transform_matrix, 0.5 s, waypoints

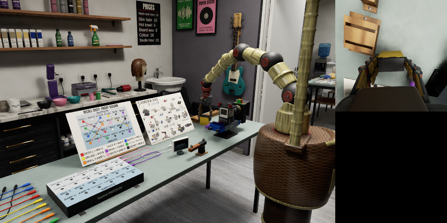R 714 -274 58, 0 0 -100, -98 -19 0, 69. Base. Camera -240 1340 629, 61 -74 -27, -77 -64 -1
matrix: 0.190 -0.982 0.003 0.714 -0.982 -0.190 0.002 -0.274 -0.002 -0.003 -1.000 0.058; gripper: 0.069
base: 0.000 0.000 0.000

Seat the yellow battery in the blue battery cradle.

matrix: 0.107 -0.994 -0.002 0.695 -0.994 -0.107 -0.001 -0.257 0.001 0.002 -1.000 0.246; gripper: 0.058
